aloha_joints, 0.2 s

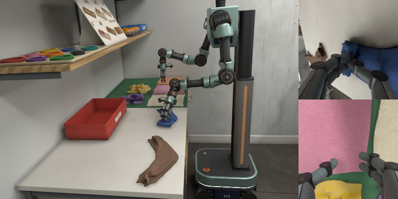R joints 13 -1 96 -1 -109 -91, 483 -234 107, 0 0 -100, -1 100 0, 40, tips 0 -29 146, 12 28 147, -12 28 147. L joints -11 5 97 -40 -73 80, 409 424 38, 25 68 -69, -23 -65 -72, 0, tips 0 7 146, 12 -5 147, -12 -6 147. Torso joints 802. Base. Camera 234 1766 630, 18 -93 -32, -98 -17 -7
[-0.198, 0.089, 1.700, -0.705, -1.276, 1.391, 0.00, 0.000, 0.007, 0.146, 0.012, -0.005, 0.147, -0.012, -0.006, 0.147, 0.233, -0.011, 1.673, -0.011, -1.905, -1.581, 0.31, 0.000, -0.029, 0.146, 0.012, 0.028, 0.147, -0.012, 0.028, 0.147, 0.802, 0.000, 0.000, 0.000]

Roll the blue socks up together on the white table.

[-0.200, 0.089, 1.708, -0.704, -1.281, 1.387, 0.00, 0.000, 0.005, 0.142, 0.012, -0.006, 0.145, -0.012, -0.006, 0.144, 0.233, -0.012, 1.673, -0.011, -1.905, -1.581, 0.31, 0.000, -0.029, 0.146, 0.012, 0.028, 0.146, -0.012, 0.028, 0.146, 0.802, 0.000, 0.000, 0.000]
